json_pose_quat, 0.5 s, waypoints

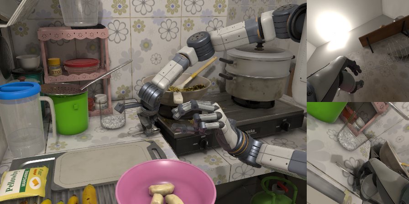R 447 -365 4, -18 -5 -98, 0 -100 5, 0, tips 18 36 107, 19 53 108, 6 43 74, -10 40 66, -21 39 59. L 473 -15 210, 98 -18 0, -4 -22 -97, 20, tips 15 -29 124, 23 -65 125, 6 -64 125, -10 -41 66, -21 -39 60. Camera 686 485 455, -28 -89 -35, -96 30 0
{"right": {"position": [0.447, -0.365, 0.004], "rotation": [0.025, 0.996, -0.003, -0.088], "gripper": 0.000, "thumb": [0.018, 0.036, 0.107], "index": [0.019, 0.053, 0.108], "middle": [0.006, 0.043, 0.074], "ring": [-0.010, 0.040, 0.066], "little": [-0.021, 0.039, 0.059]}, "left": {"position": [0.473, -0.015, 0.210], "rotation": [0.388, -0.513, 0.488, -0.589], "gripper": 0.020, "thumb": [0.015, -0.029, 0.124], "index": [0.023, -0.065, 0.125], "middle": [0.006, -0.064, 0.125], "ring": [-0.010, -0.041, 0.066], "little": [-0.021, -0.039, 0.060]}}

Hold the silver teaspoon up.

{"right": {"thumb": [0.018, 0.038, 0.105], "index": [0.020, 0.048, 0.106], "middle": [0.006, 0.043, 0.069], "ring": [-0.010, 0.041, 0.060], "little": [-0.021, 0.040, 0.055]}, "left": {"position": [0.473, -0.015, 0.209], "index": [0.024, -0.065, 0.125], "middle": [0.007, -0.065, 0.126], "little": [-0.021, -0.039, 0.059]}}
